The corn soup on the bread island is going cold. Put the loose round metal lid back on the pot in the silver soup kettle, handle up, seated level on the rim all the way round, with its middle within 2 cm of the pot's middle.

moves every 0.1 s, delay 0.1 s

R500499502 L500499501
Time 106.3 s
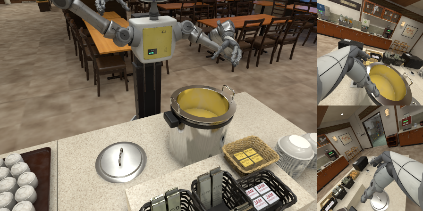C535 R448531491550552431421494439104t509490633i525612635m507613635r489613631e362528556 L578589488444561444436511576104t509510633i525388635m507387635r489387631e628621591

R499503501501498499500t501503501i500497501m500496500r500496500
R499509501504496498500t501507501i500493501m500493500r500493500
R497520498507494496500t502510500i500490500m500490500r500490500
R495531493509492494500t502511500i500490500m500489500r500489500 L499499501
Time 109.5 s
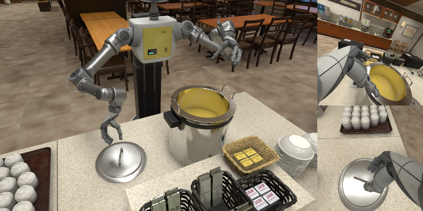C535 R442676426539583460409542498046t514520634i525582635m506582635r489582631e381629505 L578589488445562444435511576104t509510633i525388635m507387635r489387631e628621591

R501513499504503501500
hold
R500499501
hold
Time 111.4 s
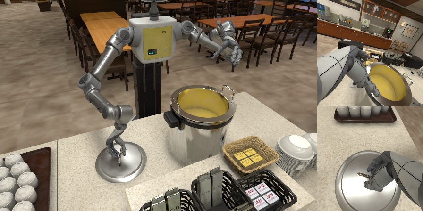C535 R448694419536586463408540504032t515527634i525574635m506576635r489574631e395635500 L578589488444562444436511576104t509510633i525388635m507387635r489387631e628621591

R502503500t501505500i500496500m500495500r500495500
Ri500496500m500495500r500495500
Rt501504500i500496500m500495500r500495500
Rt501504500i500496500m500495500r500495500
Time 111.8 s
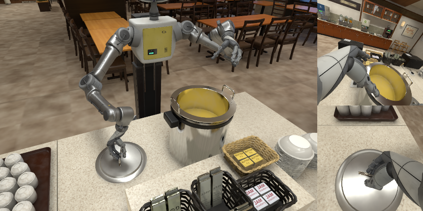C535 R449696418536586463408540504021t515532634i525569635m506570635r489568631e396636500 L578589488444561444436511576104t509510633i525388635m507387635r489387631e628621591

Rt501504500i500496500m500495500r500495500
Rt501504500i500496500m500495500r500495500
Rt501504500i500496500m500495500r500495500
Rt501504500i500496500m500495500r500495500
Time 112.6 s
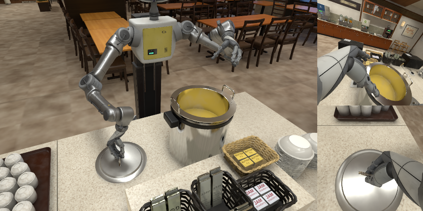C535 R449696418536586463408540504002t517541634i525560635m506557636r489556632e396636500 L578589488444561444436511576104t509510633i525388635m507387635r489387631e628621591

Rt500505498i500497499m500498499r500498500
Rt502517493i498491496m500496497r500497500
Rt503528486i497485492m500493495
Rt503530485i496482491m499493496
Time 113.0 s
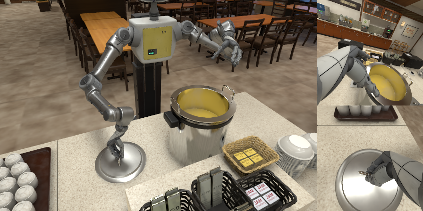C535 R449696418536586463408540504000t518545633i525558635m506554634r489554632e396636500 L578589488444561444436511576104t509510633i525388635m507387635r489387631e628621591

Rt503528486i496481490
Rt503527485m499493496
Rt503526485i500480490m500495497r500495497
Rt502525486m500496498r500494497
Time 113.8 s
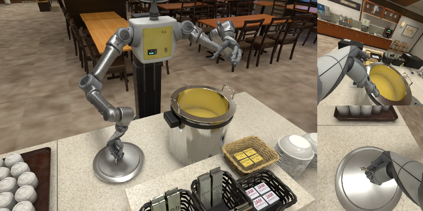C535 R449696418536585462409540504000t519554630i525560635m505548631r489549630e396636500 L578589488444562444436511576104t509510633i525388635m507387635r489387631e628621591

R500484501t502523487i496475488
R500477501t502523486m500498499r500497499e500494496
R500471501t502524486r500495498
R500470502t502524486r500496498e497485493
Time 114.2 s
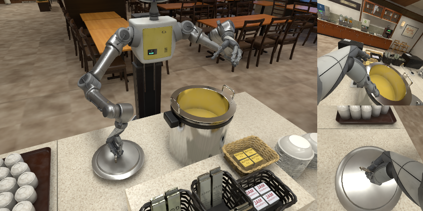C535 R449689418536585462409540504000t519553630i525560636m505548631r489549630e395634499 L578589488444561444436511576104t509510633i525388635m507387635r489387631e628621591

R500473501t502524486r500498499e497481491
R500484501t502524487i495475488m500497499r500500499e499487493
Rt502524487e501495496
Rt502524487
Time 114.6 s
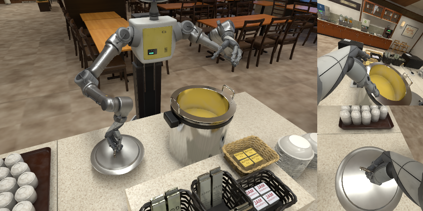C535 R449681418536585462408540504000t519553630i526560636m505548631r489548629e393627497 L578589488444561444436511576104t509510633i525388635m507387635r489387631e628621591

Rt502524486
R501496502t502524486i494474487r500500501
R503487502t502524486
R505475502500499500500t502524486
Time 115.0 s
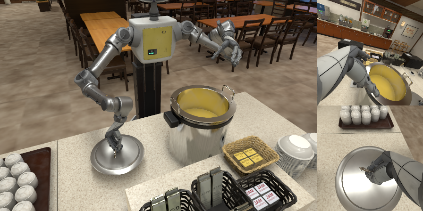C535 R449680418536585463409540504000t519554630i526560636m505547631r489549630e393627496 L578589488444562444436511576104t509510633i525388635m507387635r489387631e628621591

R508463503t502524486r500497499e501480490
R509456504501499500500t502524486e501472487
R510450504501498500500t502524486e502470487
R509447503t502524486i494473487r501499499e502466487
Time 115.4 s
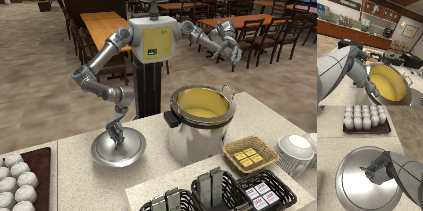C535 R452665419537586463409540503000t519554630i526560636m505547631r488548630e393619493 L578589488444562444436511576104t509510633i525388635m507387635r489387631e628621591

R509445503500498500500t502524486e502460487
R509444503t502524486i494473486e503454487
R510444504500498500500t502524486e503451489
R510444504501498500500t502525486r499500500e504448491
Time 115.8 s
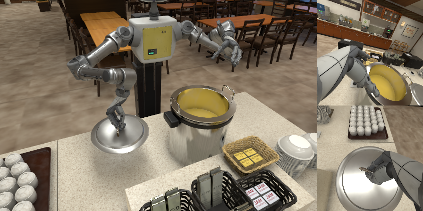C535 R456642420537585464408540501000t519553630i525560636m505547631r489548630e392603488 L578589488444562444436511576104t509510633i525388635m507387635r489387631e628621591

R511445504t502525486e507450493 Le499501498
R512445504501499499500t502525486i494473486e511455494
R515447505501498499500t502525486r500499500e512459496
R518448506t502525486e516459496
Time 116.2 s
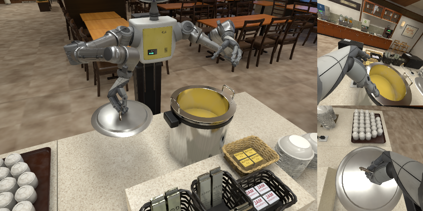C535 R461620421539586465409541499000t519553631i526559636m505547631r488549630e395581485 L578589488444561444436511576104t509510633i525388635m507387635r489387631e628621590

R523450507500498500500t502525485e521457496
R528454508500498500500t503525485i494472485e525457497
R534458510500498500500t502525485e529459498
R538463511t502525485e533464498
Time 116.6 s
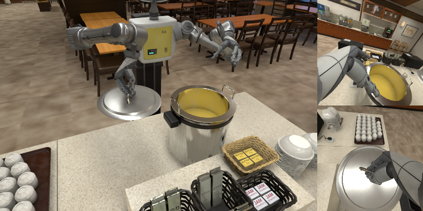C535 R472600424540586467409541497000t519553631i525559636m505547631r488549631e402563485 L578589488445562444436511576104t509510633i525388635m507387635r489387631e628621591

R543470512500498500500t502525485e538469497
R547476513t502525485e542476496
R549483514500498499500t502525485e543480497
R550489514t502525485e544484498
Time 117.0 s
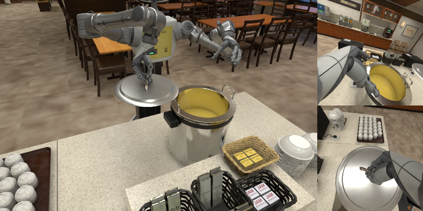C535 R491588429540586468409541495000t519553631i525560636m505547631r488549630e417549484 L578589488445562444436511576104t509510633i525388635m507387635r489387631e628621591

R550494515500499500500t502525486e546491497
R551498515500498500500t502525486e547498496
R551502514t502525486e547501498
R550505514500498499500t503525486i495471485
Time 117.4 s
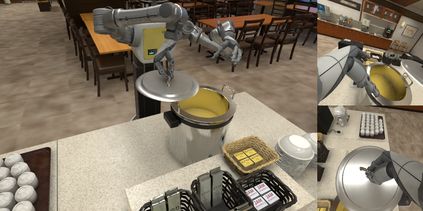C535 R513587435541586469409541493000t519553631i525560636m505547631r488549630e435544484 L579589488444561444435511576104t509510633i525388635m507387635r489387631e628621591

R549508515t503525486
R549510515500498499500t503525486
R548512514t503525485
R546513513500498500500t503525485
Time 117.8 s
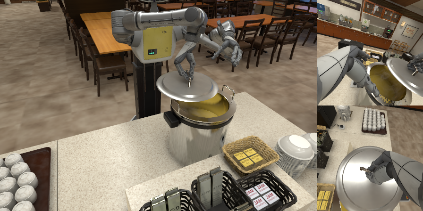C535 R535591441542586470410542491000t519553631i525560636m505547631r488549630e455546485 L579589488444561444435511576104t509510633i525388635m507387635r489387631e628621591

R541512512t503525485
R533511510500499499500t503525486
R523508508t502525486
R514505505t502525486
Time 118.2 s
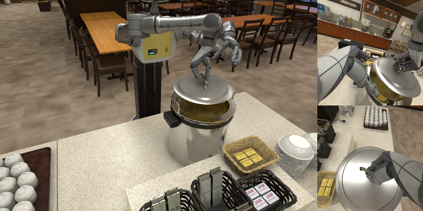C535 R552597446543586471410542490000t519553631i525560636m505547631r488549630e472550488 L579589489444561444435511576104t509510633i525388635m507387635r489387631e628621591

R506501503t503525485
Rt503525485
R498498501t503525485
Rt503525486
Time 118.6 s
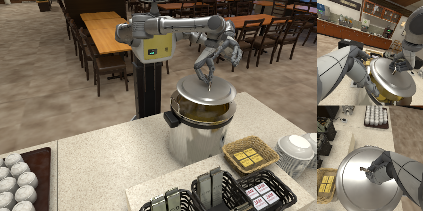C535 R556598447543586471410542490000t519553631i525560636m505547631r488549630e477551490 L579589489444561444436511576104t509510633i525388635m507387635r489387631e628621591

Rt502525486
Rt502525486
R497498501t503525486r501500500
R496498501t503525486
Rt503525486
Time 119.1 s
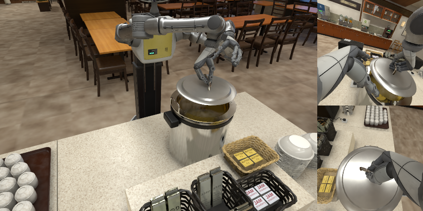C535 R555598447543585471410542490000t519553631i525560636m505547631r489549630e477551490 L579589489444561444436511576104t509510633i525388635m507387635r489387631e628621591

Rt503525486r500501500
Rt503525486
Rt503525485
R497501501t503525485
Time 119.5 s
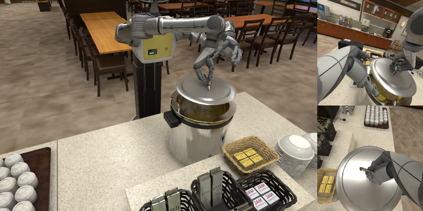C535 R555598447543585471410542490000t519553631i525560636m505547631r489550631e476551490 L579589489444561444436511576104t509510633i525388635m507387635r489387631e628621591

R494506499t503525486
R493511498500501499500t503525486
R495515499t502525486
R496518500499500499500t503525485
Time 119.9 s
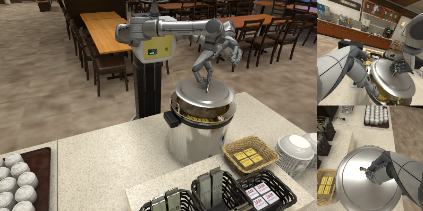C535 R554602446544585471410543491000t519553631i525560636m505547631r489550631e475552488 L579589489444561444436511576104t509510633i525388635m507387635r489387631e628621591

R497519501t503525485
R498518501t503525485
R498517501t503525485
R498514501t502525486m501499500r500496498
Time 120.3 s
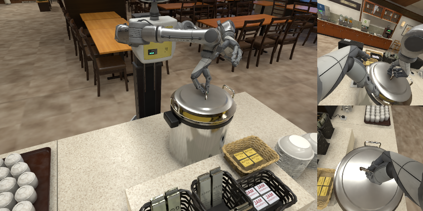C535 R554611446544585470411543490000t519553631i525560636m505547631r489550631e473557486 L579589489444561444436511576104t509510633i525388635m507387635r489387631e628621591

R498511501t502525485r500497498
R498508502t502525485r500498499
R498504502t503525485i495470484
R498501501t503525485r500501501
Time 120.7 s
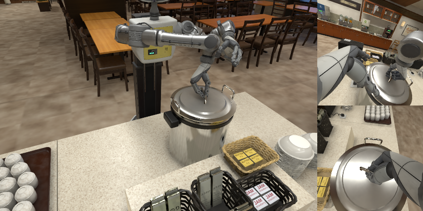C535 R554616446544585470410543490000t519553631i525560636m506548632r489548629e473560485 L579589489444561444436511576104t509510633i525388635m507387635r489387631e628621591

Rt503525485
R498500501t503525486i495471485m499500500r500498499
Rt503525486
Rt503525485i495474487m499496497
Rt501513494i498486495m500498499r500500501
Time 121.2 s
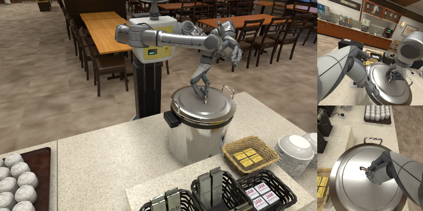C535 R553617446544585470410543490000t519554631i525560636m506548632r489547629e473560485 L579589489444561444436511576104t509510633i525388635m507387635r489387631e628621591

Rt500499500i500499500m501500500r500501501
Ri499500500m501502501r500502501
Rt500499500i499500500m500502501r500502500
Rt500499500i499500499m500503501r500502500
Rt499495501i499501499m501508502r500506500
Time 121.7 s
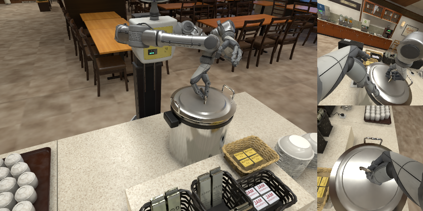C535 R553617446544585470410543490000t519552631i525562637m506547632r489549630e473560485 L579589489444561444436511576104t509510633i525388635m507387635r489387631e628621591

Rt498488502i499504499m501515503r500512501
Rt497484503i500504499m500513502r500516502
Ri500502499r500512501
Rt498491502m500507502
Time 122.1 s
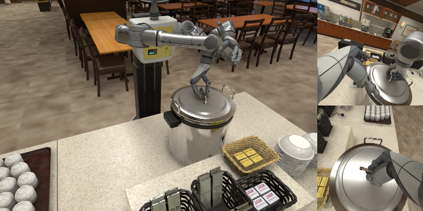C535 R553617446544585470410543490001t518544632i525566636m507558633r489560631e473560485 L579589489444561444436511576104t509510633i525388635m507387635r489387631e628621591

Rm500505502
hold
R498499501t499496500i500503500m500505500r500504500
R497498501t499493500i500507500m500508500r499507500
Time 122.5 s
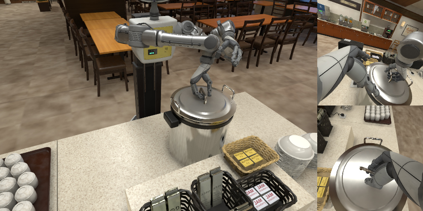C535 R553617446544585470410543490014t516536634i525566635m506565635r489566631e473560485 L579589489444561444436511576104t509510633i525388635m507387635r489387631e628621591

R494494502t499497500i500503500m500504500r500503500
R490489504t499496500i500504500m500504500r500504500
R487483507r500502500
R485478509t499494500i500506500m500505500r500506500
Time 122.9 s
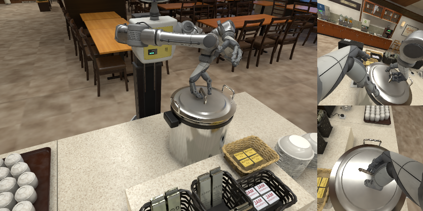C535 R552615447544585470410543490024t515531634i525571635m506571635r489571631e471558485 L579589489444561444436511576104t509510633i525388635m507387635r489387631e628621591

R482472510t500497500i500503500m500503500r500502500
R481466512t499495500i500505500m500505500r500505500
R481461514t500498500i500502500m500502500r500502500
R481460514t499495500i500505500m500505500r500505500
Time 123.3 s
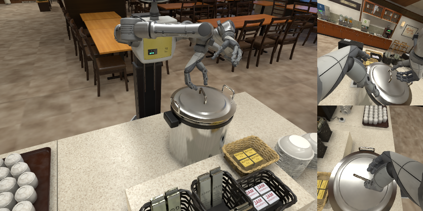C535 R545603451545584470411544490033t515526634i525576635m506576635r489576631e463551484 L579589489444561444436511576104t509510633i525388635m507387635r489387631e628621591

R483462512t499493500i500507500m500507500r500507500e487474508
R485467510t498490500i500510500m500510500r500510500e489475509
R490476507t498490500i500509500m500509500r500509500
R495489503m500506500r500506500
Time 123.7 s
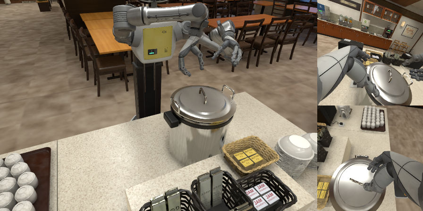C535 R538587455545584470411544490049t513519634i525584635m506584635r489584631e456540487 L579589489444561444436511576104t509510633i525388635m507387635r489387631e628621591

R498498501
hold
hold
hold
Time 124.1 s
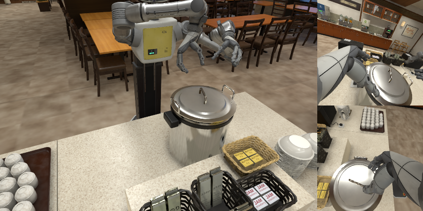C535 R537585456544585470410543490061t512512634i525589635m506589635r489590631e456539488 L579589488444561444436511576104t509510633i525388635m507387635r489387631e628621591

hold
hold
hold
hold
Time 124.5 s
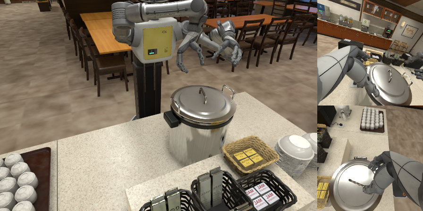C535 R537585456544585470410543490061t512512634i525589635m506589635r489590631e456539488 L579589489444561444436511576104t509510633i525388635m507387635r489387631e628621591

hold
hold
hold
hold
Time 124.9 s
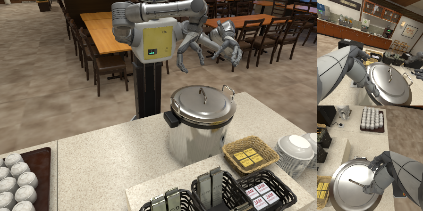C535 R537585456544585470410543490061t512512634i525589635m506589635r489590631e456539488 L579589489444561444436511576104t509510633i525388635m507387635r489387631e628621591

hold
hold
hold
hold
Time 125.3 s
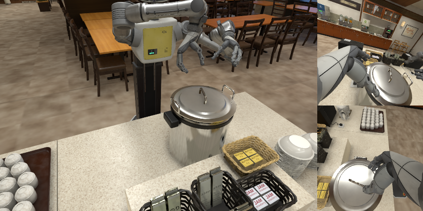C535 R537585456544585470410543490061t512512634i525589635m506589635r489590631e456539488 L579589489444561444436511576104t509510633i525388635m507387635r489387631e628621591

done
